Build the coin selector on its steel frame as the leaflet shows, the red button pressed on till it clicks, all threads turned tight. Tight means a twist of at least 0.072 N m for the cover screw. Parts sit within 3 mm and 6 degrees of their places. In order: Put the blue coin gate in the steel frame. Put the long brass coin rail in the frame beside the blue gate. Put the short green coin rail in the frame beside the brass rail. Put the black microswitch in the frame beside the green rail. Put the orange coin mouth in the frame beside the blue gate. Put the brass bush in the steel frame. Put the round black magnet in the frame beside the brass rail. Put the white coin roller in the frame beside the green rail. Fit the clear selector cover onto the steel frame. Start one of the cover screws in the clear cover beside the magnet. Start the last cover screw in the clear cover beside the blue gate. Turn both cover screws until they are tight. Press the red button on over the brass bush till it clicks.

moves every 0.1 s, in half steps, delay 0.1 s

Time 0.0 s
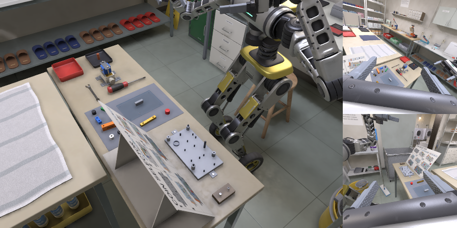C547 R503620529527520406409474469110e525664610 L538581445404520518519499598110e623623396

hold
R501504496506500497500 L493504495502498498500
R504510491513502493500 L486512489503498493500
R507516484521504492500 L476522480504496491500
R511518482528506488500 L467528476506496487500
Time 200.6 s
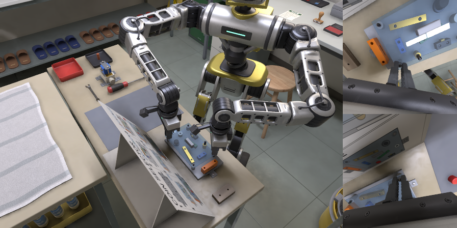C547 R498693404500600501483499599008e465616464 L540693386500600500525500597008e612641388

R502500498500600502500 L500502498500600500500
R500500498498570500500 L500502498500572500500
R500500498498538500510 L500502498500538500510
L500502498500514500500
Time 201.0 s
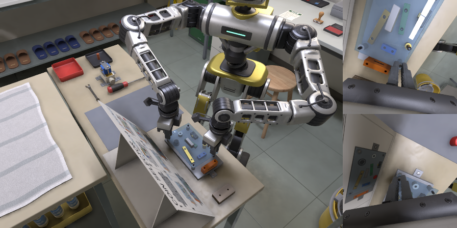C547 R498693404500600500533500594010e465615464 L540693386500600500569500572010e612639387

hold
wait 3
L500502500500498500500
R500502500500490500500 L500502500500490500500
R500502500502456500500 L500502500500454500500
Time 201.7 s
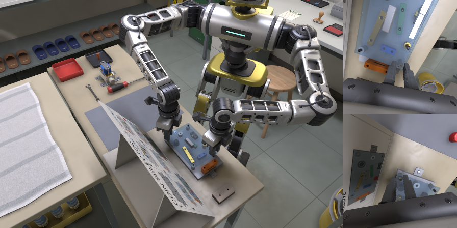C547 R498693404500600500536500593018e465615464 L540693385500600500571500570018e612639387

R500500500502420500500 L500502500500418500500
R500500500500402498500 L500502500500402500500
R500500500500398498500 L500502500500398500500
R500502500500398500500e500502500 L500502500500398500500
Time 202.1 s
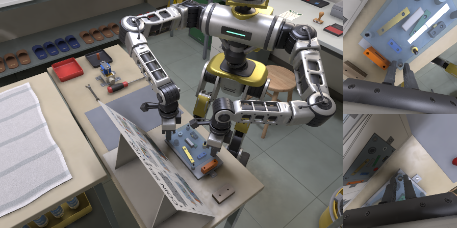C547 R498693404500600500478500597018e465616464 L540693385500600500520500598018e612641388

R500500500500398500500 L500502500500398500500
R502500502500398500500 L500502500500398500500
R500500500500398500500 L500502502500398500500
R500500498500398500500 L498502502500398500500
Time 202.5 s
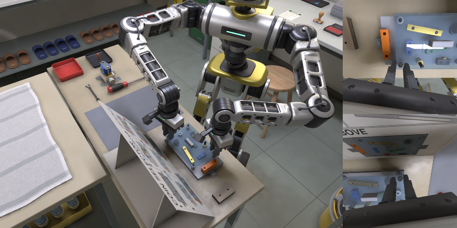C547 R498693404500600500417500555018e465617464 L540693385500600500447500585018e612644388

R498500498500398500500 L498502502500398500500
R498502500502398500500 L500502500500398500500
R500502500502404498500e500500500 L500502498500402500500
R502500500500430498500 L500502498500428500500
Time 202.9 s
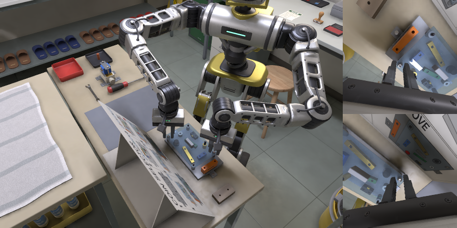C547 R498693404499600500401500483018e464618464 L540693386500600500403500525018e612647389

R500500502500458500482 L500502500500458500482
R500500500500478500500 L500502502500480500500
R500500500500490500500 L498502502500492500500
hold
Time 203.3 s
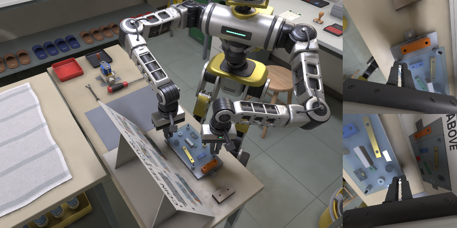C547 R498693404500600500410500456008e464618464 L540693385500600500400500497008e611647390

L500502502502500500500
hold
hold
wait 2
R500500500500544500500 L500502502500544500500
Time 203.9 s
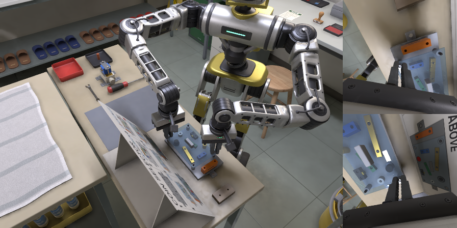C547 R498693404500600500411500455008e464618464 L540693385500600500400500496008e611647390

R500500500500586500500 L500502502500586500500
R500500500500604500500 L500502500500604500500
R500500500500606502500 L500502500500606500500
R500500500500606502500 L500502500500606500500
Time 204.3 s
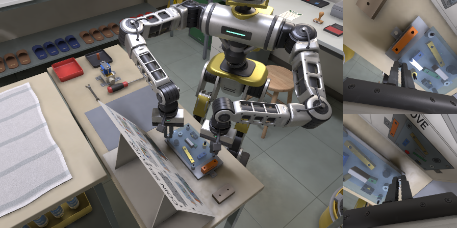C547 R498693404500600500401500514008e464618464 L540693386500600500415500552008e612645389

R500500498500606500500e504490497 L500502500500606500500
R500500498500606500500 L500502500500606500500
R500500500500606502500 L500502500500606500500
R502500500500606502500 L500502500500606500500
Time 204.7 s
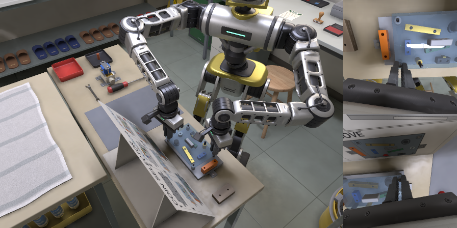C547 R498693404500600501447499585008e465616464 L540693386500600500486500599008e612642388

R502500500500604500500 L502502500500606500500
R500500498498604500500 L502502500500606500500
R500500498498600500500 L500502498500600500500
R500500498500572500500 L500502498500570500500
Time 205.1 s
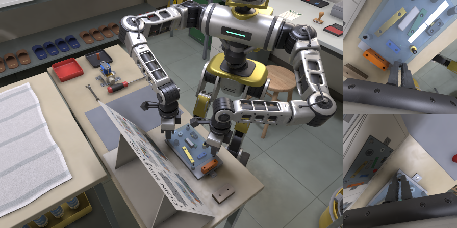C547 R498693404500600500511500599008e465616464 L540693386500600500551500586008e612640387

R500500498500538500510 L500502498500538500510
hold
R500500498500504500500
L500502500500500500500
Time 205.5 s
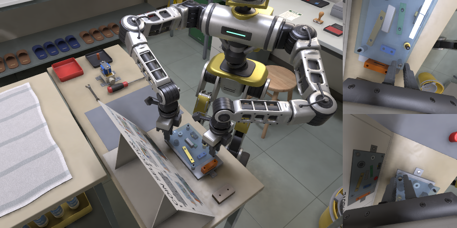C547 R498693404500600500536500593018e465615464 L540693386500600500571500570018e612639387

hold
hold
R500484502 L500486500
R500466502500498500500 L500468500
R499460506500490502500e501472504 L500452498503490504500
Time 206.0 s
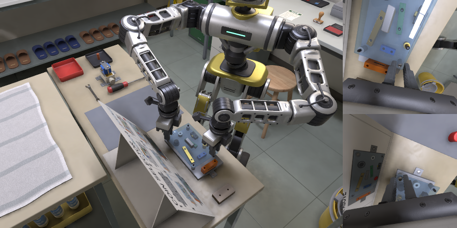C547 R498692404500600500537500593018e465615464 L540693386500600500572500570018e612639387

R498468513503478506517 L502448498505482505500
R498476521502470508500 L507446493505474507500
R498482531502466508500 L511444486506468509522
R495488536502464508500 L520448478508466509500
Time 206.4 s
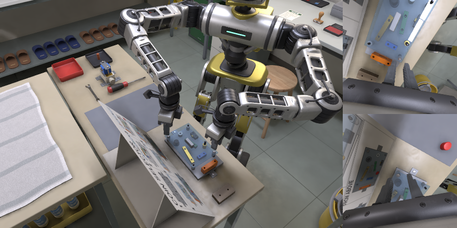C547 R498685407496600501523500597035e465609466 L541682385496600503563500578018e614635386

R497492535502462510500 L525456471508466509500
R497494535502464510500 L530466464506466509500
R497496535500464508500 L535472461504468511500
R497496535500464508500 L539480458504468511500
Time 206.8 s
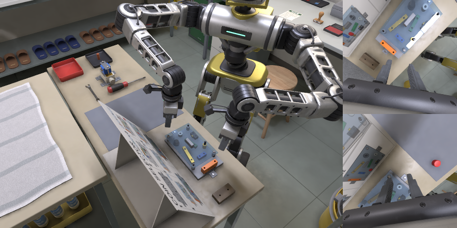C547 R497683414489599500496500600035e462606470 L546672379488599505541500591040e622632386

R497498535500464508500 L538486456502466512500
R496498533498464509500 L538492454502466512500
R496500533498464509500 L538494454502466512500
R499502535498464509500 L540498454502466510500
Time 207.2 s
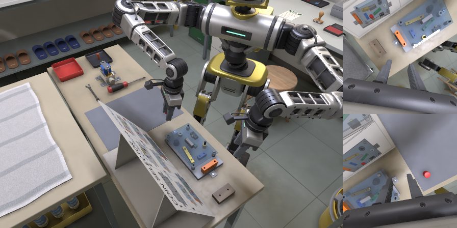C547 R496682423483598494466500594035e458604476 L555668368477597503514500599040e636632388

R499502535497464507500 L540500454500466510500
R498502533495464507500e486490531 L540500454500468512500
R498504533495464507500 L540502454498468513500
R500506533495462507500 L538504454498470511500
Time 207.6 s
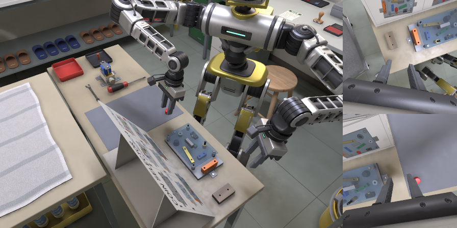C547 R496682429481597487444500583035e456603481 L563668359470595498492500600040e643632390

R500506533495462507500 L531504461498472509500
R500508533493464505500 L523502471497480507500
R500510533493464505500 L515502483499488504500
R500514531493464505500 L507502493
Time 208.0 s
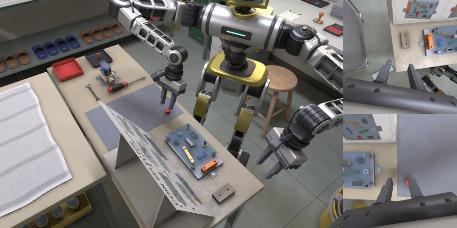C547 R496684436481595477423500564035e453604489 L570669351464593490472500596040e650633393

R499518529493464503500
R500522522494466503500e482536544
R503524514494470503500e483542538
R501526506496482503500e488540523
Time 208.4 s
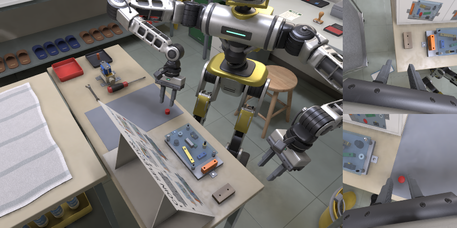C547 R496688443486593466408500539035e448612500 L571669350464593489470500595040e651633393

R500524502498492500500e496530509
R500516500
hold
hold
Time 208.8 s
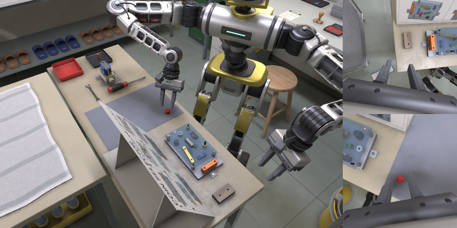C547 R496692443487592464406500533035e448616501 L571669350464593489470500595040e651633393

hold
R500510500
R502522500
R502528500500502500500
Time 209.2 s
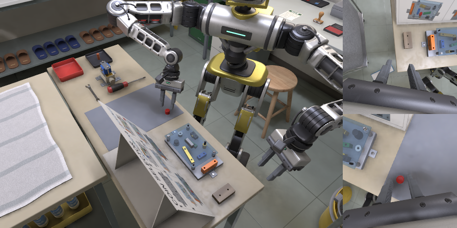C547 R496694443487592464406500533035e448616501 L571669350464593489470500595040e651633393

R502528500
R500522500
R500516500
R500510500
